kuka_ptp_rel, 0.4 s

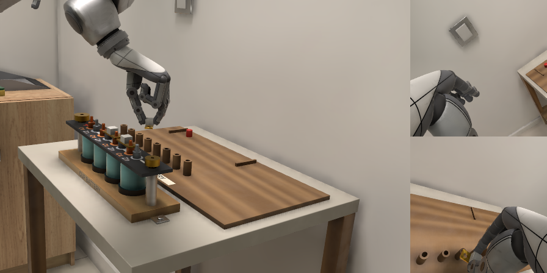R joints 119 42 -102 104 -97 85 -59, 572 -67 106, 4 -2 -100, 80 -60 4, 2, tips 17 38 134, 17 65 135, 7 48 68, -11 47 60. L joints 78 90 -36 125 92 -92 57, 539 343 305, 0 0 -100, -100 0 0, 104, tips 9 10 133, 25 -112 135, 6 -113 135, -11 -113 131. Torso joints 586. Base. Camera 111 -868 343, 58 76 -28, 81 -59 7

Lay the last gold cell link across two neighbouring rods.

R: PTP_REL {A1 3.47, A2 7.10, A3 4.72, A4 16.52, A5 -3.29, A6 -7.78, A7 -9.85}
R: GRIP(0.0)
L: PTP_REL {A1 -0.15, A2 0.05, A3 -0.03, A4 -0.03, A5 -0.06, A6 0.15, A7 -0.08}
